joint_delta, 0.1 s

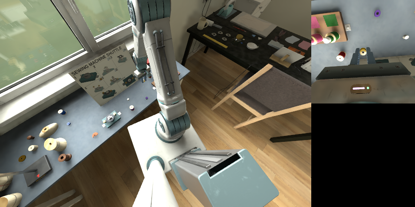R joints 1 33 0 121 0 25 -18, 485 -7 100, 1 0 -100, -29 96 0, 19. Torso joints 534. Base. Camera -21 125 763, 39 -18 -91, -42 -91 0

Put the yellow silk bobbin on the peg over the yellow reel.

R571503505473492524440490 B500500500
